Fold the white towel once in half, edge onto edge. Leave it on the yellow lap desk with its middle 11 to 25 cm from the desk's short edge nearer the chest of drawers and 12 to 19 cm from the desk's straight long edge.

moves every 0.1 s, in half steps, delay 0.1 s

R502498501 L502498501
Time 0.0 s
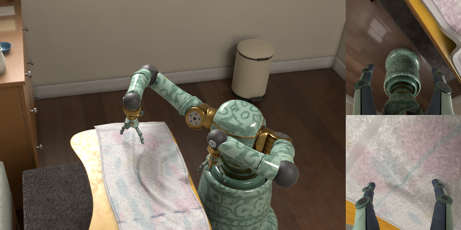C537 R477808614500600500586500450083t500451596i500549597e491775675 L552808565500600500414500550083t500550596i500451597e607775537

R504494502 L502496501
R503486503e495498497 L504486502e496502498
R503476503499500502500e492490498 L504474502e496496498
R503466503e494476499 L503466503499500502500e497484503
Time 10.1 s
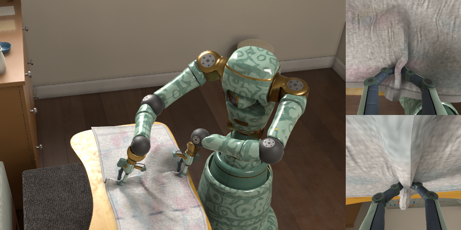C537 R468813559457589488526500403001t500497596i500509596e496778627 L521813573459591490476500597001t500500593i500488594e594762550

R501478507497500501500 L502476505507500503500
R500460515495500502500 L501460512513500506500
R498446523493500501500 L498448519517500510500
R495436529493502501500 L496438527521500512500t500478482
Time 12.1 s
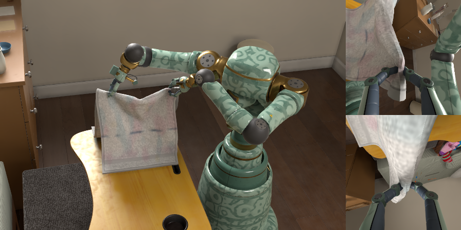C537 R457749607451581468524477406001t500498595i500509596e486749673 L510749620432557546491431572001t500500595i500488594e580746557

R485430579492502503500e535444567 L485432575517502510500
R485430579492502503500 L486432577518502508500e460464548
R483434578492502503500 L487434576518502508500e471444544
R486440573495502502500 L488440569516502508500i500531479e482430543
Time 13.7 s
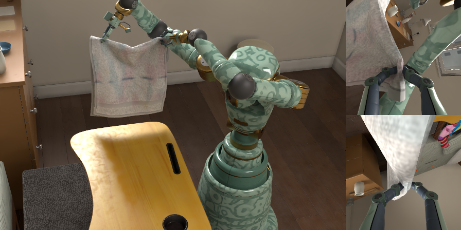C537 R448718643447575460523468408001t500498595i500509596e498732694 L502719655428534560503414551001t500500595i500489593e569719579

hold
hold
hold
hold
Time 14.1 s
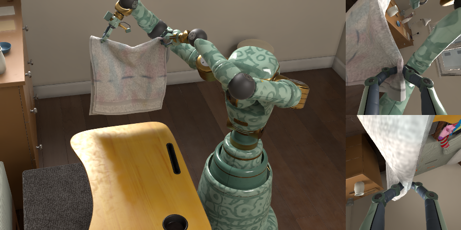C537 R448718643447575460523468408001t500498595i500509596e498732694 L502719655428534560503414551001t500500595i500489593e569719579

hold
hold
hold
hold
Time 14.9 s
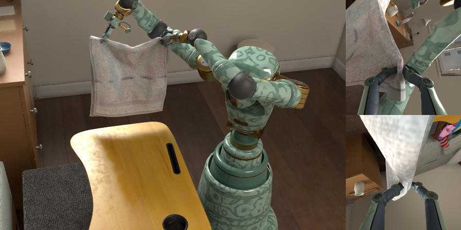C537 R448718643447575460523468408001t500498595i500509596e498732694 L502719655428534560503414551001t500500595i500489593e569719579

hold
hold
hold
hold
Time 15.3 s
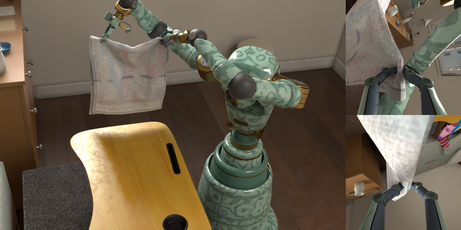C537 R448718643447575460523468408001t500498595i500509596e498732694 L502719655428534560503414551001t500500595i500489593e569719579

hold
hold
hold
hold
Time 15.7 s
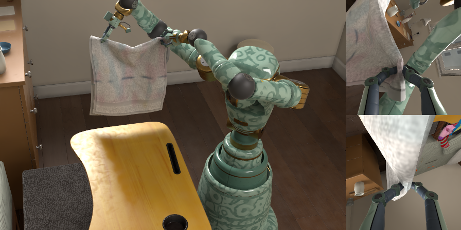C537 R448718643447575460523468408001t500498595i500509596e498732694 L502719655428534560503414551001t500500595i500489593e569719579

hold
hold
hold
R506508492 L506508492498500499500e505496494
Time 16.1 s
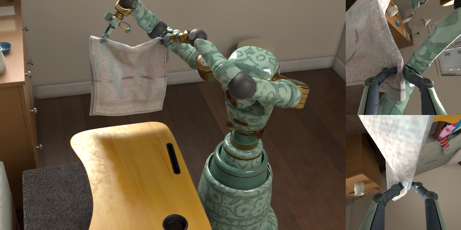C537 R448718643447575460523468408001t500498595i500509596e498732694 L502719655428534560503414551001t500500595i500489593e569719579

R508518482503500499500 L508518484496500498500e513490486
R509522476 L509524476496500498500e512496484
R508528473504498500500 L511528472495500496500
R510532469505498498500 L510532469494500495500
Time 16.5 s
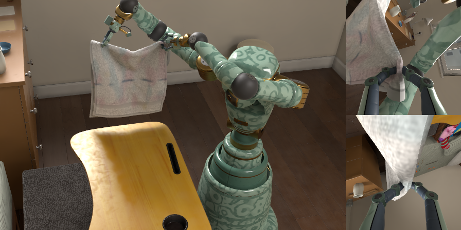C537 R449723639448576462523469408001t500498595i500509596e498733694 L503723650429537560501416554001t500500595i500489593e572718574

R512534466505500498500 L511534467493500497500
R513538462505500498500 L512538464491500496500
R512540459507500499500 L512542459491500496500
R514546456507500499500 L514546456489500495500
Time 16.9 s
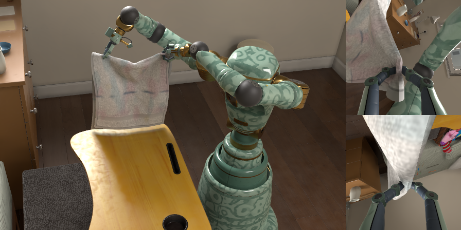C537 R451730632449578464523473407001t500498595i500509596e497734692 L505731644430542558499418558001t500500595i500489593e574720570

R515550449507500499500 L515550449487500494500
R516556446509500500500 L516556446488500492500
R516560441510498498500 L517560444488498492500
R518562438510498498500 L516562441485498493500
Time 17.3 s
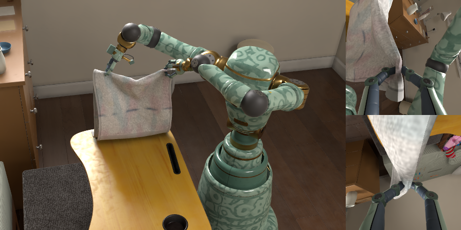C537 R453742621449581470523479405001t500498595i500509596e492738687 L507742632432550554495424565001t500500595i500489594e579725562

R519564436512500499500 L518564438484500492500
R519564436512500499500 L518564438484500492500
R517564435512500499500 L518564438484500492500i500531478
R517564435512500499500 L519564436485500491500
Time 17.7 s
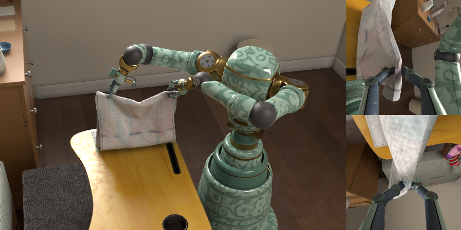C537 R457756607451584476524486404001t500497595i500509596e485751672 L510757618435559547490432573001t500500595i500489594e585731555

R520564434512500499500 L517564435485500491500
R520564434511500501500 L517564435482500492500
R518562433511500501500 L518562433482500492500
R519560431512498499500 L518560433482500492500
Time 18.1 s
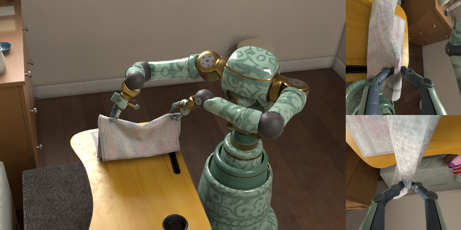C537 R460771592452586484523495403001t500497595i500509596e484761656 L514771604439569539486442581001t500500595i500488594e591736550

R519560430512498499500 L518560433482500492500
R518560429511500501500 L518560433482498492500
R519562431511500501500 L518560433482498492500
R518562433512500499500 L519562436483500490500
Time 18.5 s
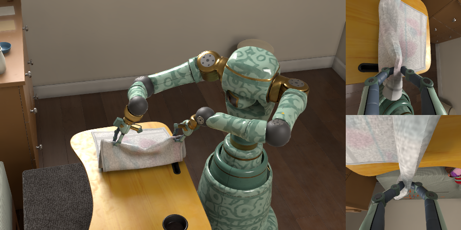C537 R464785577452587491524503403001t500497595i500509596e487768640 L517785588444578529482455588001t500500595i500488594e597741547

R517560435512500499500 L518562438483500490500
R516556441511498501500i500465469 L515558445482500492500
R514550451509498500500 L513552453484500492500
R513544462507500499500 L511544463487500494500
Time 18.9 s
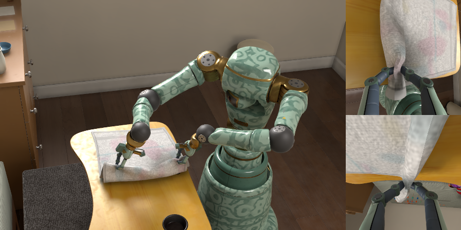C537 R467799562453588499524512404001t500497595i500509596e493772625 L521799574450585518479468593001t500500595i500488594e599745546

R512536470506500501500 L509536471489500495500i500532477
R507526479 L507526479493500497500e497506501
R504518486502500501500 L506518487495500497500
R503508495 L503508493
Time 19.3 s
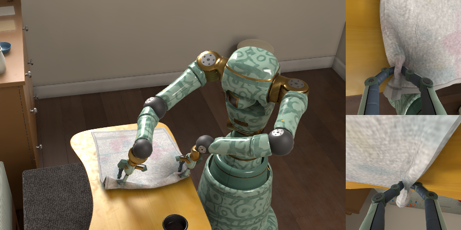C537 R469808555453588503525516404001t500497595i500509596e499773617 L522808567454588511478476595001t500500595i500488594e599748546

Lt500477480
R503498503502500501500
hold
hold
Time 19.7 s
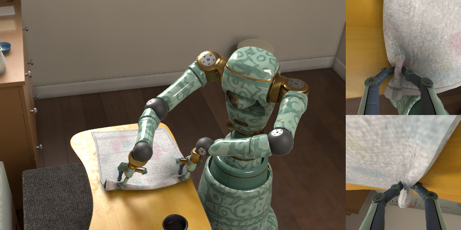C537 R469809554453588504524517405001t500498595i500509596e500773615 L523809566454588510478478595001t500500595i500488594e599748546

R502498501
hold
L501500503
hold
L501498503
hold
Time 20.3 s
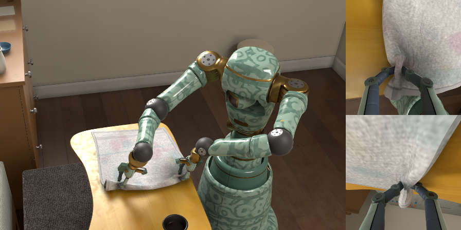C537 R469809554453588504524518405000t500498595i500509596e500773615 L522809566454588510478478595001t500500595i500488594e599748546

hold
Rt500521485i500468475 Lt500481486i500529483
R502496501t500497502i500489498 L504496502t500504503i500508501
R502494501t500468505i500526504 L502494501t500534506i500475506
R502494501t500456501i500540500 L502494501t500547501i500462502
R503492499t500460497i500542497 L502492501t500542496i500462497
R503488499i500524495 L503490499t500522494i500480495
